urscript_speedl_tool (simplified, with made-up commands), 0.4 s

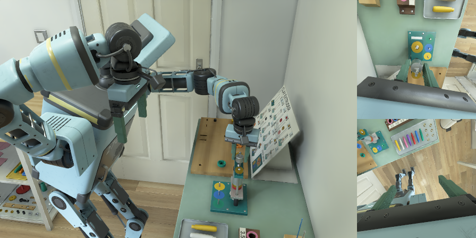R -122 395 630, 0 100 0, -30 0 -95, 110. L 208 691 862, 0 100 1, -94 0 35, 33. Base. Camera 904, -1 52 86, 100 2 0

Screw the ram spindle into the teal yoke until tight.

right: speedl(in_tool([0.000, 0.000, 0.000, 0.00, 0.00, 0.00]), a=5)
right: rq_move(0)
left: speedl(in_tool([-0.001, 0.000, -0.001, 0.01, 0.00, -2.04]), a=5)
left: rq_move(177)
set_base([0.000, 0.000, 0.000])
